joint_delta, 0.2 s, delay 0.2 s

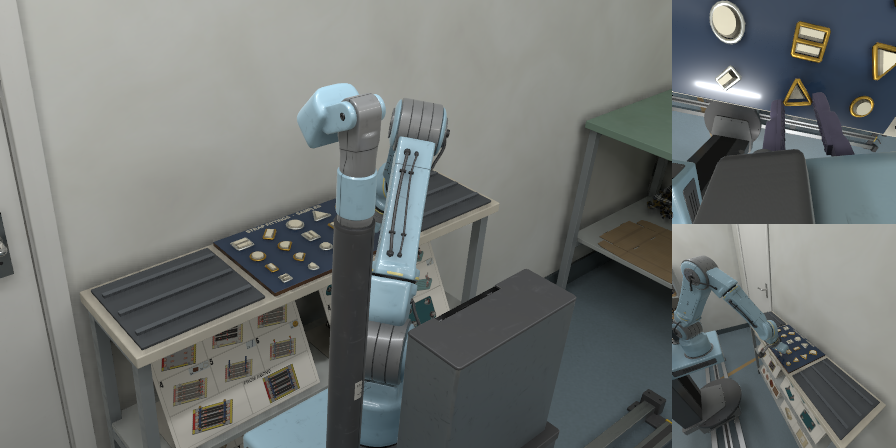R joints 55 37 12 107 16 34 -99, 471 -339 883, 36 10 -93, 38 -92 4, 29. Torso joints 478. Base. Camera -667 739 1847, 65 -56 -51, -64 -77 3

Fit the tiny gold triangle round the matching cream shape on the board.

R501509503501505488499491
